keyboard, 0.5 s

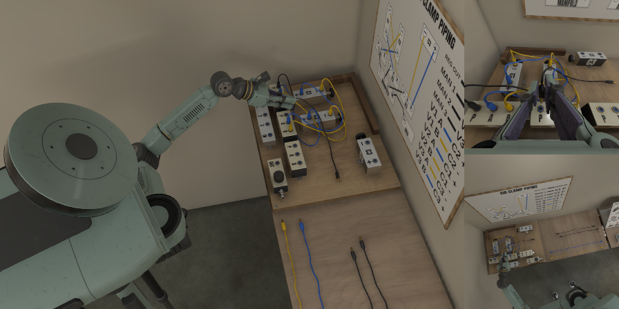R 49 1189 1104, 85 52 10, 13 -4 -99, 11. Base. Camera 1326, -10 80 60, 99 12 0

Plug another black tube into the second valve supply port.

> a3 f22 s1 x11
